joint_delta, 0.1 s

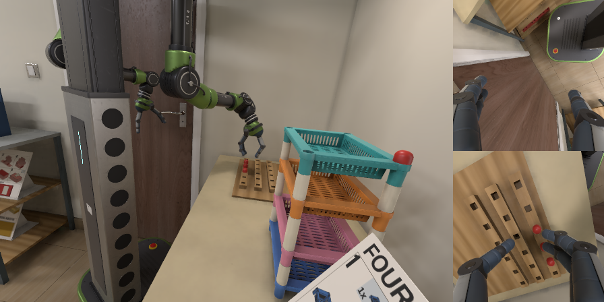R joints 2 -9 93 -40 -76 -99, 411 -302 132, -1 0 -100, -24 97 0, 43, tips 0 -31 145, 12 30 146, -12 30 146. L joints -6 -39 125 0 -109 0, 207 208 192, 29 -3 -96, -95 9 -29, 126, tips 0 75 145, 12 -74 147, -12 -74 147. Torso joints 841. Base. Camera -393 -795 437, 75 59 -31, 64 -76 8

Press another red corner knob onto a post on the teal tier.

R467527411493540554501t500500500i500500500m500500500 B500500500
